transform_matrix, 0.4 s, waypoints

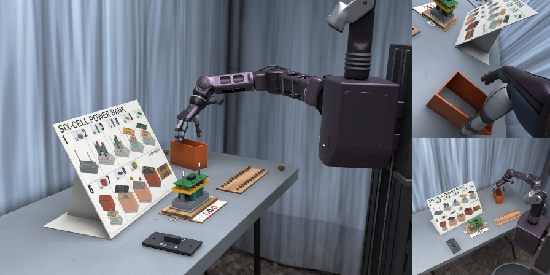R 511 -410 107, 0 0 -100, 64 77 0, 81, tips 13 -10 103, 20 89 104, 6 89 106, -8 34 55, -18 33 50. Base. Camera 386 1247 505, 4 -97 -23, -100 -5 3
matrix: -0.768 0.640 0.000 0.511 0.640 0.768 0.003 -0.410 0.002 0.002 -1.000 0.107; gripper: 0.081; thumb: 0.013 -0.010 0.103; index: 0.020 0.089 0.104; middle: 0.006 0.089 0.106; ring: -0.008 0.034 0.055; little: -0.018 0.033 0.050
base: 0.000 0.000 0.000

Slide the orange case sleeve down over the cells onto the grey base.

matrix: -0.768 0.641 0.000 0.512 0.641 0.768 0.003 -0.409 0.002 0.002 -1.000 0.075; thumb: 0.013 -0.010 0.104; ring: -0.009 0.034 0.055; little: -0.017 0.033 0.049
